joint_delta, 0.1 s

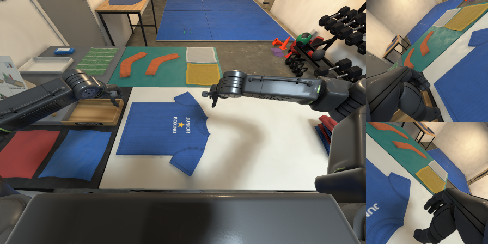R joints 89 47 -99 118 48 -72 80, 520 -139 194, 0 0 -100, 100 0 0, 42, tips 13 12 104, 18 67 105, 3 67 105, -10 67 102, -23 69 92. L joints 68 71 -74 115 54 -62 50, 522 301 193, 0 0 -100, -100 0 0, 42, tips 13 -12 105, 18 -67 105, 3 -67 105, -11 -67 102, -23 -69 92. Torso joints 764. Base. Head 0 57. Camera 124 1 621, 55 0 -84, 0 -100 0

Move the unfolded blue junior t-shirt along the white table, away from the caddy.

R479476494461481520500499t500500500i500500500m500500500r500500500l500500500 L486483493463487526491499t500500500i500500500m500500500r500500500l500500500 B500500500
